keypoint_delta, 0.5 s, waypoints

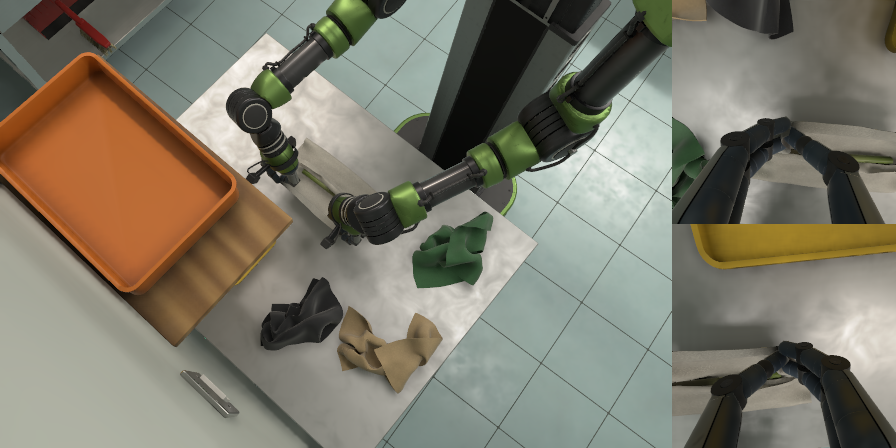R -128 1250 484, -4 100 -1, -75 -3 66, 0, tips 0 -6 145, 12 3 146, -12 4 147. L 19 1249 352, 0 100 -4, -75 2 66, 0, tips 0 8 145, 12 -1 146, -12 -1 147. Base. Camera 2141, 0 96 28, 100 0 0

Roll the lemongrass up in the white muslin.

R527470527495499494495499494t500525485i500481490m500480489 L528470528489499495496499489t500474485i500520489m500521489 B500500500
